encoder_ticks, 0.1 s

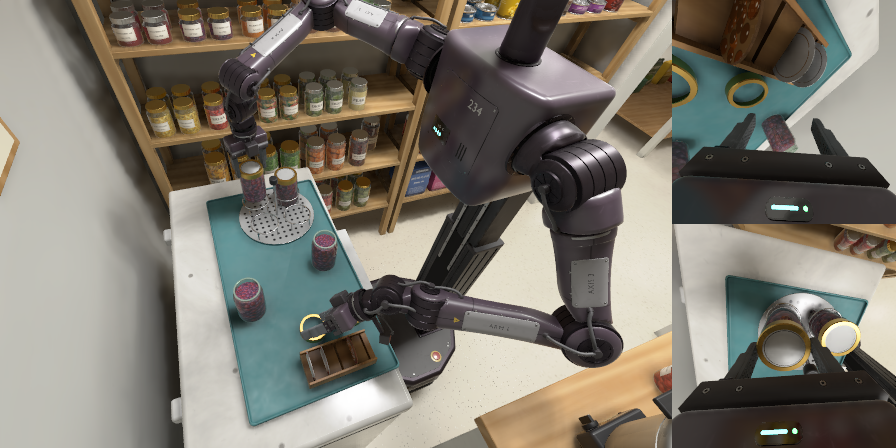R joints 106 50 -127 86 -67 11 20, 523 -344 1042, 0 -1 -100, -97 -26 0, 73. L joints -11 39 -27 116 -8 -43 -5, 479 154 959, 69 -21 -70, 68 53 51, 80. Torso joints 889. Base. Camera 599 457 1729, -27 -58 -77, -93 35 7
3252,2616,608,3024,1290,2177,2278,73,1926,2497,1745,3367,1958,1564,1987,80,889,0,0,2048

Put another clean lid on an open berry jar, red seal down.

3254,2616,609,3025,1287,2178,2279,64,1876,2421,1837,3382,1944,1484,2167,76,889,0,0,2048
